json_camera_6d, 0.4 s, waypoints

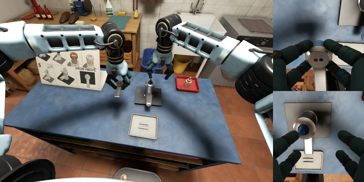R 110 -84 560, 0 62 78, 99 8 -7, 58, tips 18 -37 131, 19 37 131, -19 37 131, -19 -38 131. L -78 -31 524, -1 63 78, 99 9 -6, 15, tips 20 15 128, 19 -16 129, -19 -17 130, -19 18 130. Base. Head 9 51. Camera 1433, 0 -63 -78
{"right": {"position": [0.110, -0.084, 0.560], "rotation": [0.108, -0.777, 0.620, 0.994, 0.084, -0.068], "gripper": 0.058, "thumb": [0.018, -0.037, 0.131], "index": [0.019, 0.037, 0.131], "middle": [-0.019, 0.037, 0.131], "ring": [-0.019, -0.038, 0.131]}, "left": {"position": [-0.078, -0.031, 0.524], "rotation": [0.104, -0.771, 0.629, 0.994, 0.089, -0.055], "gripper": 0.015, "thumb": [0.020, 0.015, 0.128], "index": [0.019, -0.016, 0.129], "middle": [-0.019, -0.017, 0.130], "ring": [-0.019, 0.018, 0.130]}, "base": [0.000, 0.000, 0.000], "head": [0.156, 0.889]}

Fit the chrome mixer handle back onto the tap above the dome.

{"right": {"position": [0.220, -0.069, 0.544], "rotation": [0.108, -0.772, 0.626, 0.994, 0.085, -0.067], "gripper": 0.058, "thumb": [0.019, -0.037, 0.131], "index": [0.019, 0.038, 0.131], "middle": [-0.019, 0.038, 0.131], "ring": [-0.019, -0.038, 0.131]}, "left": {"position": [0.028, -0.073, 0.550], "rotation": [0.172, -0.763, 0.623, 0.985, 0.140, -0.099], "gripper": 0.000, "thumb": [0.018, -0.008, 0.116], "index": [0.019, 0.022, 0.103], "middle": [-0.019, 0.023, 0.102], "ring": [-0.019, -0.022, 0.102]}, "base": [0.000, 0.000, 0.000], "head": [0.156, 0.889]}
